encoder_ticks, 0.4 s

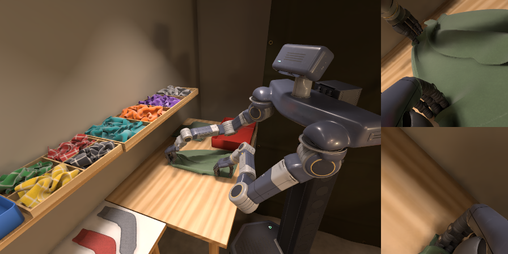R joints 58 50 -75 76 25 -62 39, 585 -369 22, 0 0 -100, 92 -38 0, 3, tips 15 34 124, 21 52 126, 5 52 127, -13 48 122, -27 49 109. L joints -21 47 -88 90 8 -84 79, 274 -204 17, 3 -2 -100, -85 53 -4, 53, tips 15 -11 124, 21 -79 125, 4 -78 125, -12 -78 121, -27 -78 109. Torso joints 562. Base. Camera 525 676 801, -7 -89 -46, -99 11 -6
2709,2613,1198,2913,2330,1345,2494,3,15,34,124,21,52,126,5,52,127,-13,48,122,-27,49,109,1811,2581,1050,3075,2143,1097,2950,53,15,-11,124,21,-79,125,4,-78,125,-12,-78,121,-27,-78,109,562,0,0,2048

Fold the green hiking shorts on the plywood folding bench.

2707,2611,1197,2907,2331,1346,2494,0,21,78,99,18,24,111,5,35,118,-12,47,122,-27,50,109,1811,2594,1044,3062,2154,1109,2954,40,15,-16,124,21,-71,125,4,-71,125,-12,-72,121,-27,-70,109,561,0,0,2048
